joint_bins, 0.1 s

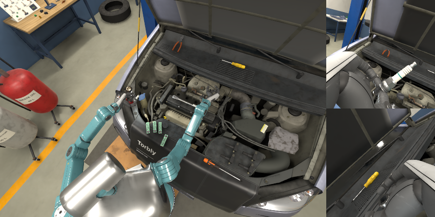R joints 30 28 47 78 -15 -28 101, 485 -784 1052, 92 -38 -8, -39 -92 0, 23, tips 15 21 124, 15 73 125, 6 44 74. L joints 82 -3 -60 76 58 -44 77, 535 -234 1168, -20 -86 -46, -96 26 -6, 2, tips 17 -34 107, 19 -57 107, 7 -45 63. Torso joints 303. Base. Camera -35 -241 2006, 46 -13 -88, -38 -92 -7

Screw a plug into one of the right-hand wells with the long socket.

127 128 128 129 129 127 128 59 128 128 128 128 128 128 128 128 128 128 128 128 128 128 128 128 0 128 128 128 128 128 128 128 128 128 128 128 128 128
